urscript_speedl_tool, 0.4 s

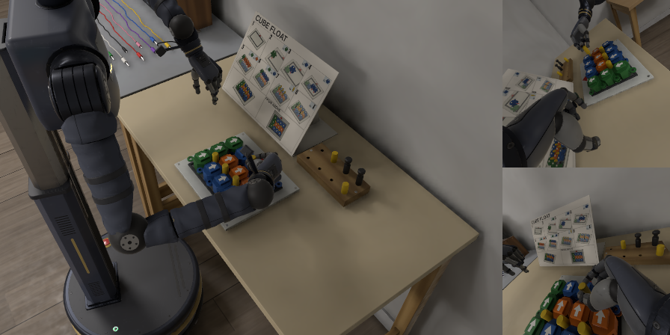R 5 967 921, -47 54 69, 83 0 56, 6, tips 15 33 124, 15 62 125, 7 45 62, -10 43 56, -22 42 51. L -145 960 1194, 0 100 0, -73 0 69, 41, tips 15 -8 125, 15 -85 125, 6 -43 74, -10 -40 66, -21 -39 60. Camera 1089, 0 74 68, 100 0 0

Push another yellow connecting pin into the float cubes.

speedl(in_tool([-0.051, -0.001, 0.034, 0.00, 0.05, 0.01]), a=5) # right
rq_move(255) # right
set_thumb([0.000, 0.000, 0.000]) # right
set_index([0.000, 0.000, 0.000]) # right
set_middle([0.000, 0.000, 0.000]) # right
set_ring([0.000, 0.000, 0.000]) # right
set_little([0.000, 0.000, 0.000]) # right
speedl(in_tool([0.000, 0.000, 0.000, 0.00, 0.00, 0.00]), a=5) # left
rq_move(145) # left
set_thumb([0.000, 0.000, 0.000]) # left
set_index([0.000, 0.000, 0.000]) # left
set_middle([0.000, 0.000, 0.000]) # left
set_ring([0.000, 0.000, 0.000]) # left
set_little([0.000, 0.000, 0.000]) # left
